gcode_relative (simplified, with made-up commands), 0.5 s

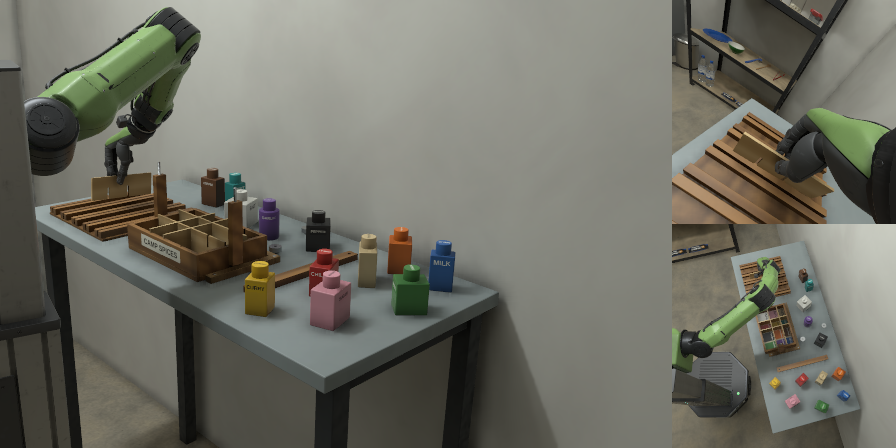R 556 -403 98, 1 10 -100, 95 32 4, 0, tips 15 39 124, 24 53 125, 6 53 125, -10 42 56. Base. Camera -1137 16 557, 81 -50 -32, -51 -86 4

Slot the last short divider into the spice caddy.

G91 G1 X15.8 Y-28.8 Z16.7 A-2.6 B-9.2 C-3.7 S0.6
